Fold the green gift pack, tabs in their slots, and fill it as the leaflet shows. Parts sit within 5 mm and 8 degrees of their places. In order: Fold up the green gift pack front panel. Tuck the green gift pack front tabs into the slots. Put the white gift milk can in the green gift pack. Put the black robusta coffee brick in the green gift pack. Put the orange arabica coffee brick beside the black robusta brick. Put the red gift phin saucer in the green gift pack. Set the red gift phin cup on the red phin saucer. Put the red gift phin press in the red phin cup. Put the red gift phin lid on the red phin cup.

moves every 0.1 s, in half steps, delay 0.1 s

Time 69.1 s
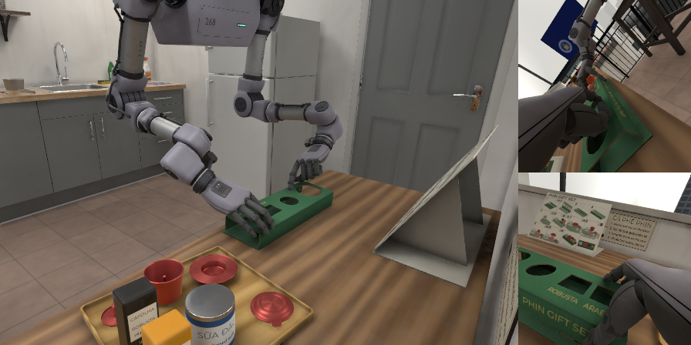C520 R497601437542588522577478440096t515489623i526602626m505615620r483618615l461601604e406538496 L539599489500594466570524567000t533422595i526390621m505460564r489462559l473464555e492547562

Rt500507502i500497501m500498501r500499501l500499500
Ri500498501
Rr500498501
Rr500497501
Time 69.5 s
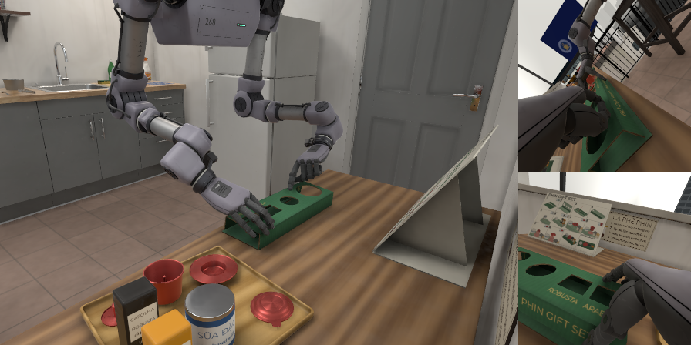C520 R497601437542588522577479440096t515489623i526602626m505615620r483618615l461598605e406538496 L539599489500594466570524567000t533422595i526390621m505460564r489462559l473464555e492547562

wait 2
Rr500498501 L500504500
L500506500
L498508502
L498510502
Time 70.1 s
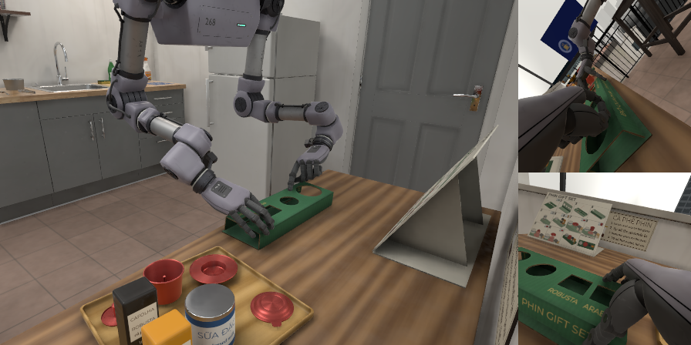C520 R497601437542588522577478440096t515489623i526602626m505615620r483618615l461597606e406538496 L539600489500594466570524567000t533422595i526390621m505460564r489462559l473464555e492547562

L498512502
L498512502
L498512502502498498500i500503501
L496512502
